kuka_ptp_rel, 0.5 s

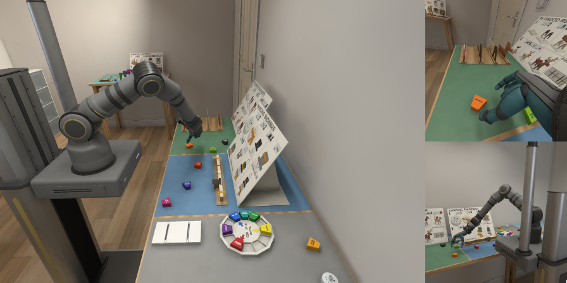R joints -5 55 31 100 63 19 -80, 384 364 842, -41 31 -86, 60 80 -1, 38, tips 13 5 105, 13 74 105, 5 37 62. Torso joints 579. Base. Camera 484 -692 1386, 0 88 -47, 100 -2 -2

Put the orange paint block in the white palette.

PTP_REL {A1 -0.24, A2 0.32, A3 0.09, A4 -0.28, A5 -0.02, A6 -0.24, A7 0.06}
GRIP(37.8)
